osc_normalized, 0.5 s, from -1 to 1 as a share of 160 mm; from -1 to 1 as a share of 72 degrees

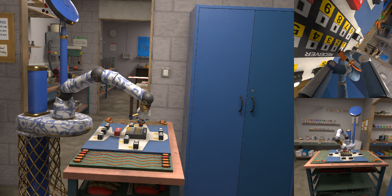R 570 116 114, -35 59 -73, -24 69 68, 22, tips 0 29 102, 15 4 148, -13 3 148. Base. Camera 1224 -1565 555, -34 93 -15, 93 35 4

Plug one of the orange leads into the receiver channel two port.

[0.001, 0.000, -0.018, 0.000, 0.000, 0.000, 0.90, 0.000, 0.000, 0.000, 0.000, 0.000, 0.000, 0.000, 0.000, 0.000, 0.000, 0.000, 0.000]
